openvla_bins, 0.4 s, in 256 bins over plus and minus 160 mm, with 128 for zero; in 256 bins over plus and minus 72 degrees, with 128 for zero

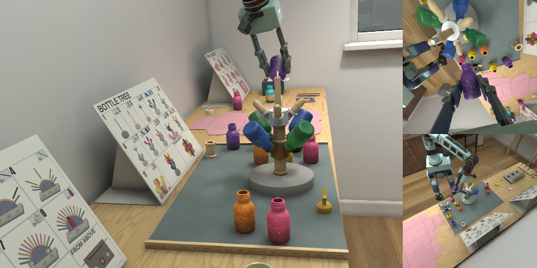R 205 -183 1118, 37 75 55, -89 11 45, 43. Base. Camera 458, -8 -96 -28

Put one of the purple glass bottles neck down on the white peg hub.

129 139 117 130 128 126 61 128 128 128
